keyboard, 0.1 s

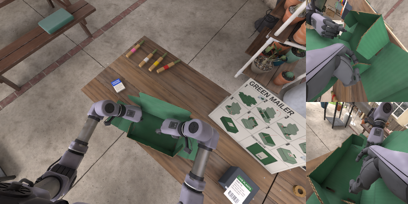R 71 730 108, 0 100 -6, -93 2 38, 39, tips 14 9 118, 24 82 118, 5 43 74, -11 40 66, -27 38 60. L -85 774 223, 18 90 39, -92 0 40, 0, tips 14 -36 108, 21 -48 109, 5 -46 60, -12 -43 56, -28 -40 51. Base. Camera 810, 0 93 36, 100 0 0

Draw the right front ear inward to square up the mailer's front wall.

R> d18 r2 s11 i5 l1 x13 thumb 0 4 0 index 0 -3 0
